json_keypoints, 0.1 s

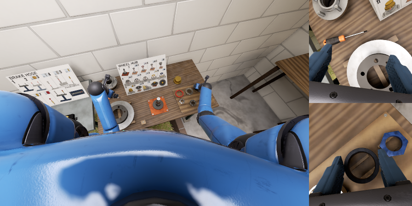R 668 -372 43, 57 -8 -82, -15 -99 0, 59. L 427 352 247, 40 15 -91, -29 -91 -28, 94. Base. Camera 90 4 897, 40 3 -92, 8 -100 0
{"right": {"points": [599.5, -362.2, 141.6, 673.6, -333.4, 43.4, 661.7, -411.4, 43.2]}, "left": {"points": [379.9, 333.8, 355.2, 410.7, 300.1, 230.5, 444.0, 404.3, 262.7]}, "base": [0.0, 0.0, 0.000]}

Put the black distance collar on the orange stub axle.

{"right": {"points": [588.7, -346.0, 174.4, 659.3, -318.5, 75.2, 652.5, -386.8, 75.2]}, "left": {"points": [379.2, 334.1, 355.4, 410.1, 300.3, 230.6, 443.4, 404.5, 262.8]}}
